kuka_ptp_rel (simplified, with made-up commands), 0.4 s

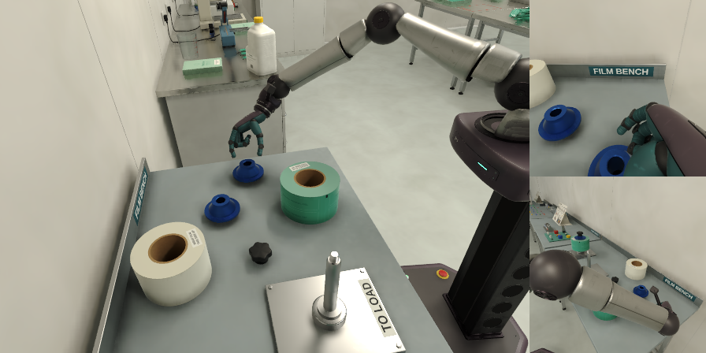R joints 44 74 25 53 38 49 -48, 697 -194 90, 0 65 -76, 100 -1 0, 43, tips 15 7 124, 16 87 125, 6 44 75, -10 41 66, -22 39 60. Torso joints 758. Base. Camera 637 676 637, 1 -80 -59, -100 4 -6

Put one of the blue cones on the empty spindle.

PTP_REL {A1 -0.24, A2 1.81, A3 0.03, A4 -1.25, A5 -0.06, A6 -0.22, A7 -0.65}
GRIP(42.9)
